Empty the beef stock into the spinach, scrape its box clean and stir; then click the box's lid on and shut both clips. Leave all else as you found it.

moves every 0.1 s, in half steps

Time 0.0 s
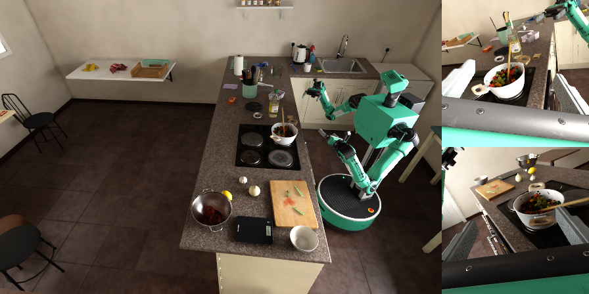C541 R683757698445514418418506556110e766826743 L669740563481507598589544514110e735810509

R502498499 L502498499
L504498501
L504496509497502503500
L505496522493506511500
L507492539489510518500e481480504
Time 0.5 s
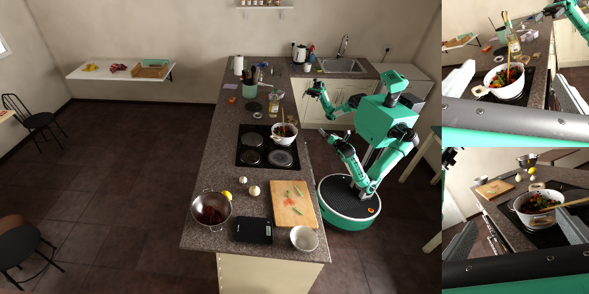C541 R683757698445514418418506556110e766826743 L669740565483509598588547511110e734810509

L509492556484516523500e474472504
L514490569478520530500e468462505
L519492583475524537500e463456510
L525496592473528543500e458450511
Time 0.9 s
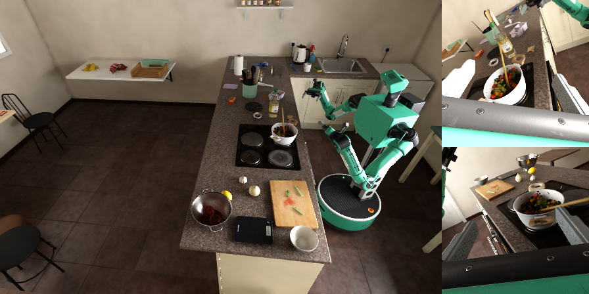C541 R683757698445514418418506556110e766826743 L672738580493521598576564492110e728802510

L529500600470534548500e455442514
L536508605466540554500e453432517
L542516607464544557500e453422517
L545526603461550559500e452414519
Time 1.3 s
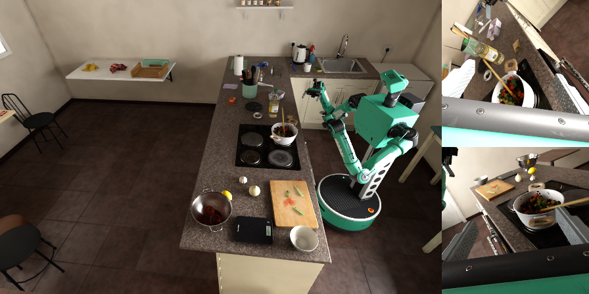C541 R683757698445514418418506556110e766826743 L679740602507543590541581458110e719789514

L547536596459556560500e456410520
L547548585456560561500e459402523
L547558571455564559500e465398525
L543564553454568555500e471394526
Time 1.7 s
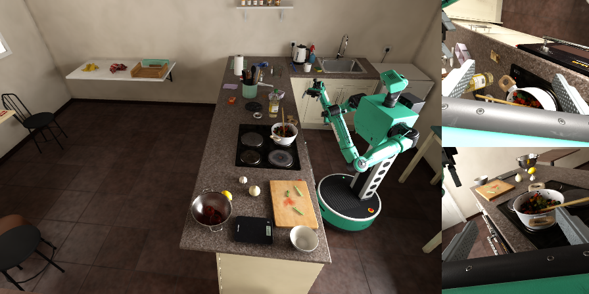C541 R683757698445514418418506556110e766826743 L688750620515573566482568429110e710769518

L535572535451572550500e477390527
Re497500503 L525576514448572545500e482388531
L514576493447572539500e491386529
L504570474447570532500e498388533
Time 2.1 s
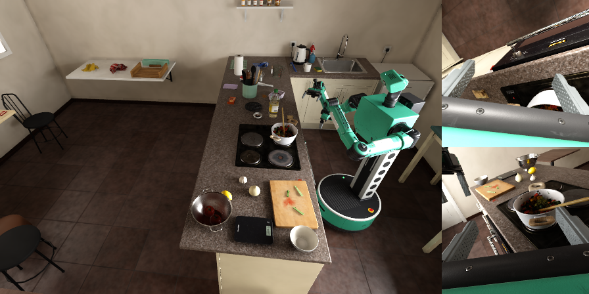C541 R683757698445514418418506556110e766826743 L693767625511596527428526436110e706746524

L494560457444566526500e504390534
L487550441444560517500e508400535
L480540427444556511500e513406532
L476528420445552505500e519408531
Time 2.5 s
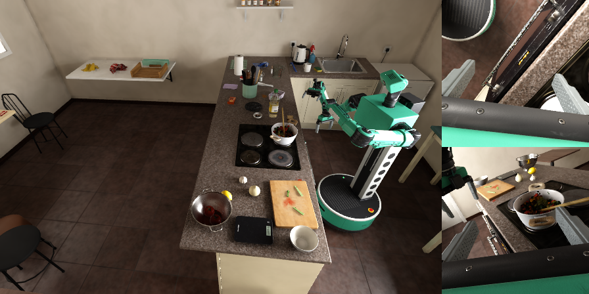C541 R683757698445514418418506556110e766826743 L690779614500599484405495471110e708724531

L473514417449544500500e522416530
L471502415451536497500e524424528
L475492416456530496500e524434526
L478486421460524495500e523442524
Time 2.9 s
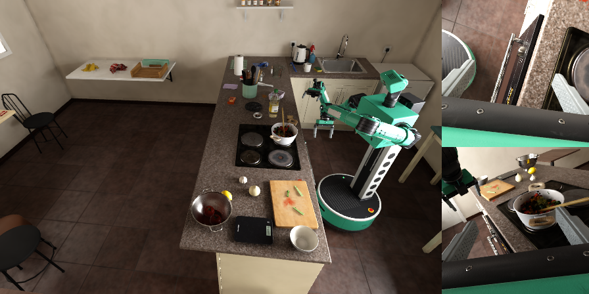C541 R683757698445514418418506556110e766826743 L683781596492587452400491501110e713708536

L482482430465520494500e522450522
L486480439471514493500e520458521
L489482450477510494500e517468516
L492484463483508496500e511478513
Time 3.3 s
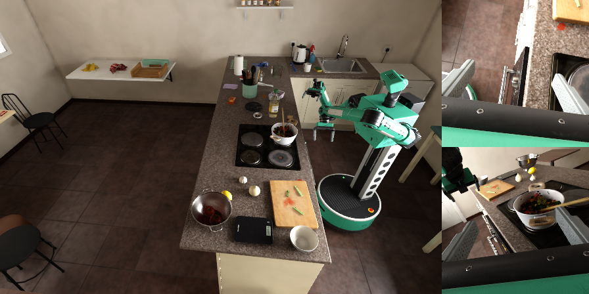C541 R683757698445514418418506556110e766826743 L679777583490575435401498514110e718699539

L495488476490504498500e506488508
L499494487496502499500e503494505
hold
hold
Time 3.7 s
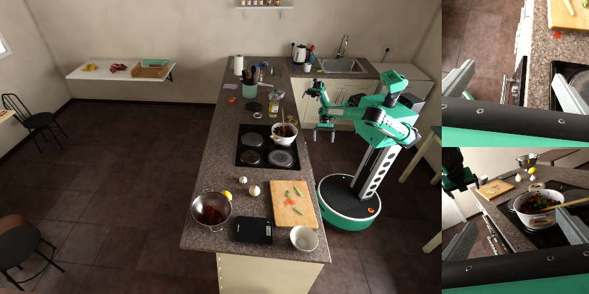C541 R683757698445514418418506556110e766826743 L678776580489572432401500516110e719697540

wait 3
L505498497
hold
L505496497
hold
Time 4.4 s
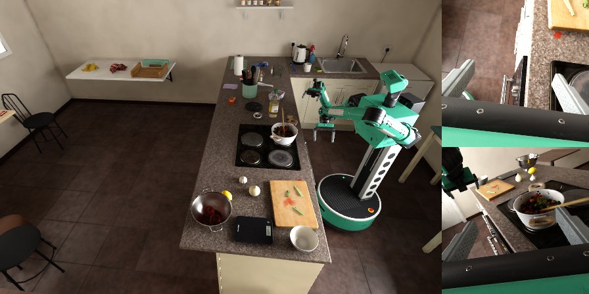C541 R683757698445514418418506556110e766826743 L679776580489572432401500516110e719696540

hold
B500499500
B498494497
B494484491
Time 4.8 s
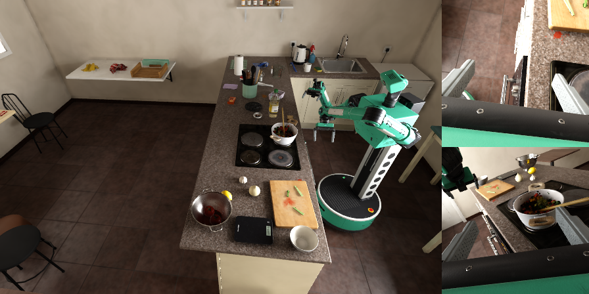C541 R683757699445514418418506557110e766826744 L679776581489572432401500516110e719696541

B490473485
L504496509498500500500 B486462480
B483454476
B480446471
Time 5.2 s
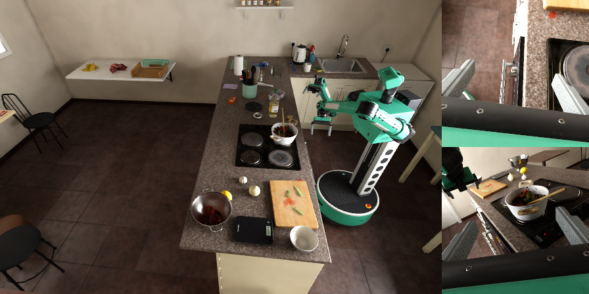C541 R690757721440514421421506561110e775826761 L679776603485572432402500522110e717696562

B478441468
B477437466
L504498499 B476436466
B476435465
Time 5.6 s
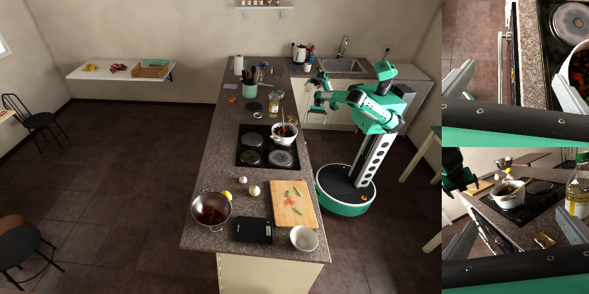C541 R704757759433514427427506568110e793826790 L682776643479572434405501531110e716696597

B477438467
B479443469
B481448472
B483455476
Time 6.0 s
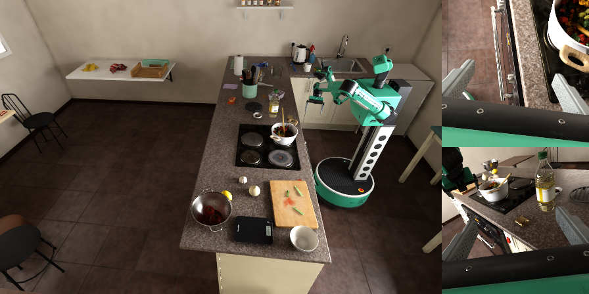C541 R722757793427514433434506575110e813826817 L689776679473572436408501539110e718696631

B487466481
B491475486
B496486492
B499493497
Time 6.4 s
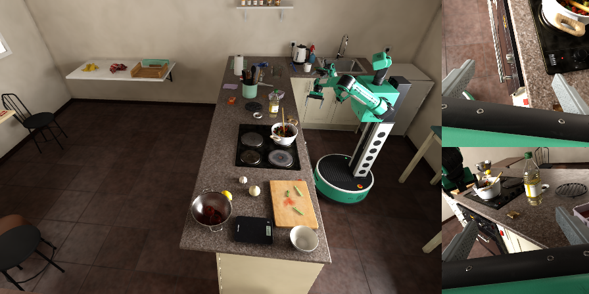C541 R731757808424513437437506577110e822826828 L693776696470572437410500543110e720696646

B502491495
B504480490
B505468484
B506457479
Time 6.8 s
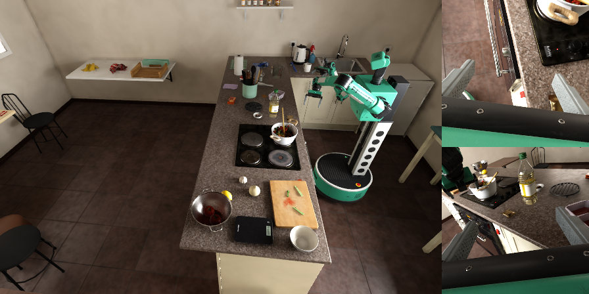C541 R733757817422514439439506579110e825826835 L692776706469572438411500546110e718697657

B508449474
B509443471
B509437468
B509434466
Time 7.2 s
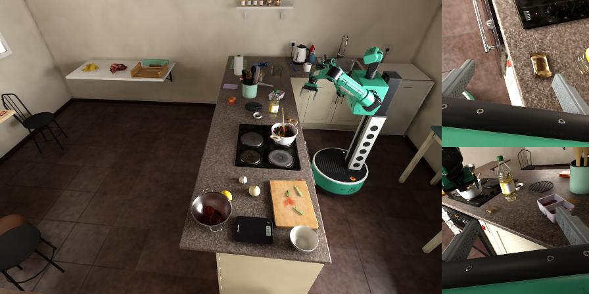C541 R741757849417514445446506584110e835826859 L692776741464572441415501553110e714697690

B510433466
B510434466
B509437468
B508441470
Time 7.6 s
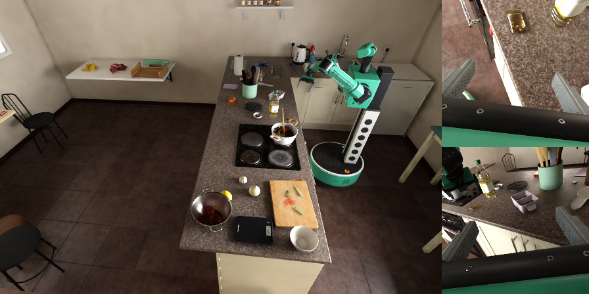C541 R755757884412514454454506589110e849826884 L695776782458572444421501561110e712696728

B508449473
B507458478
B505467483
B503478489
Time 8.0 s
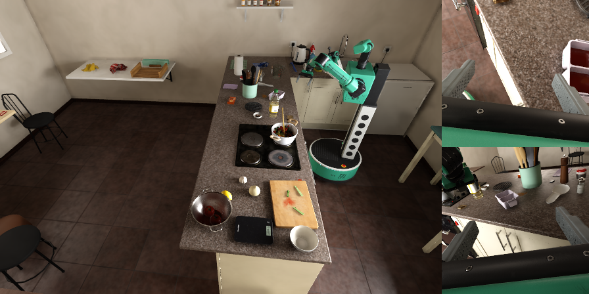C541 R766757907410513459460506591110e860826901 L700776809454572447425501566110e713696753

B502490494
hold
hold
hold
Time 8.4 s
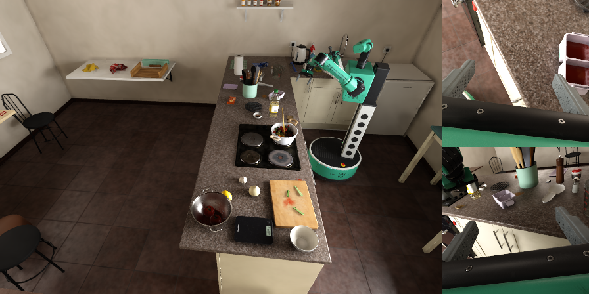C541 R768757909409514460461506592110e862826903 L700776812454572448425500567110e713696757

hold
hold
hold
hold
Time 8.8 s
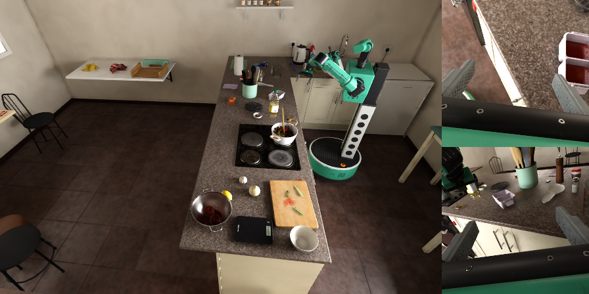C541 R768757910409513460461506592110e862826903 L701776813454572448426501567110e713697758

L463510508500500500460
L427520521500500500460
L407526529500500500460e484540523
L406526531502500500460e487540528
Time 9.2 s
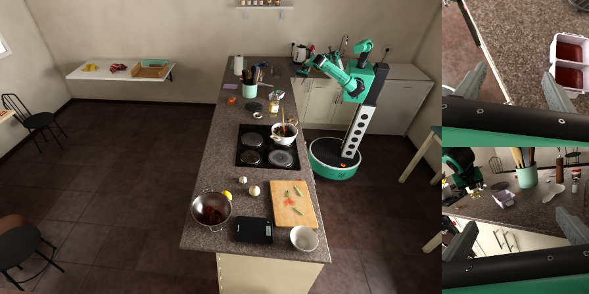C541 R768757910409514460461506592110e862826903 L688779817454572448425501566070e710702760

L407524529502500500472e489544530
L407524527e488548532
L407524527e491550537
L416522525
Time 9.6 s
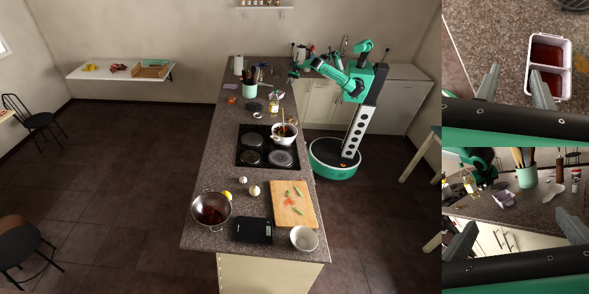C541 R768757910409514460461506592110e862826903 L669785823455572448425501566042e708711766

L447514516501500502500
hold
hold
hold
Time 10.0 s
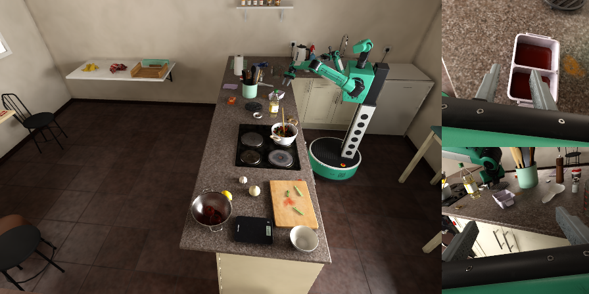C541 R768757910409514460461506592110e862826903 L662787826454572448425500566042e708715768

hold
L499500498
L497518495
L496552491
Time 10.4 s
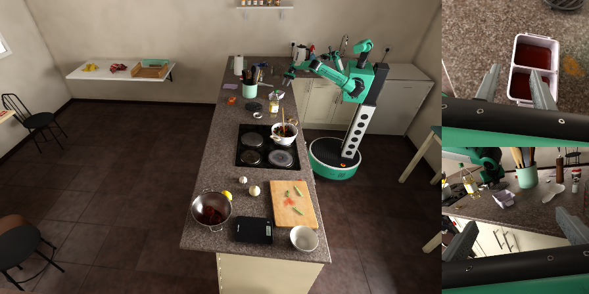C541 R768757910409514460461506592110e862826903 L662788826454572448425500566042e707716768

L493578486
L491586486500502500500e487548509
L493576488e493540513
L498564491
